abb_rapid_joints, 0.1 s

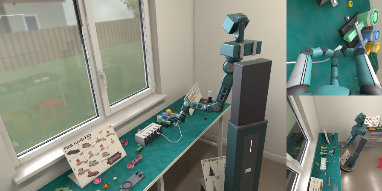R joints -40 8 81 30 -73 54, 411 323 819, 53 27 -81, 78 -53 33, 1, tips 0 -9 136, 5 3 134, -9 5 136. Torso joints 764. Base. Camera -1171 925 1803, 91 -19 -37, -24 -97 -10
MoveAbsJ [-40.1,8.4,81.1,30.3,-73.3,53.7], vmax, fine, tool0;
g_MoveTo 0.6;
Set_thumb [0.0,-9.5,136.3];
Set_index [5.4,3.1,134.2];
Set_middle [-8.8,5.1,136.3];
Set_torso [763.9];
Set_base [0.0,0.0,0.0];

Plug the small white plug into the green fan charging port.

MoveAbsJ [-36.1,11.8,73.7,33.5,-74.0,41.9], vmax, fine, tool0;
g_MoveTo 0.0;
Set_thumb [0.0,-1.5,130.6];
Set_index [-2.6,-0.9,128.7];
Set_middle [1.0,-0.8,128.5];
Set_base [0.2,0.0,0.0];
